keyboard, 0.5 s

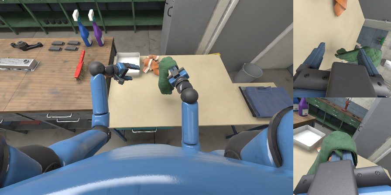R 139 489 474, -26 12 96, 79 -55 28, 8. L -80 554 478, 71 58 40, 55 -81 19, 85. Base. Camera 1596, 0 88 48, 100 0 0

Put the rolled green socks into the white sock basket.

R> a7 f6 s2 k6 q1 j19 x3 L> a3 r3 s4 k2 q2
